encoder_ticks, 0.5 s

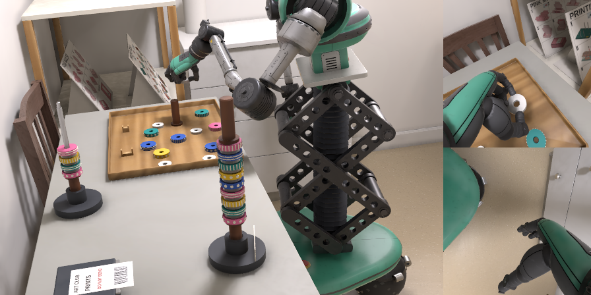R joints 37 68 -121 99 -158 35 -73, 7 -357 518, -69 16 -70, 60 -42 -69, 96, tips 15 -12 123, 21 106 124, 4 106 125, -13 107 122, -28 104 102. L joints 43 23 -56 119 16 -85 76, 455 -51 886, 3 -36 -93, -100 -5 -1, 19, tips 17 -23 106, 17 -70 108, 6 -44 66, -10 -42 59, -22 -41 54. Torso joints 240. Base. Camera 243 1763 1460, 5 -91 -41, -100 -2 -7
2465,2820,669,3170,251,2443,1220,96,15,-12,123,21,106,124,4,106,125,-13,107,122,-28,104,102,2542,2306,1407,3403,2232,1085,2910,19,17,-23,106,17,-70,108,6,-44,66,-10,-42,59,-22,-41,54,240,0,0,2048

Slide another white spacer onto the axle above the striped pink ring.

2465,2820,669,3170,251,2443,1221,96,15,-12,123,21,106,124,4,106,125,-13,107,122,-28,104,102,2533,2433,1560,3470,2302,1011,2940,4,17,-26,105,18,-65,107,6,-44,63,-10,-43,56,-22,-42,52,240,0,0,2048
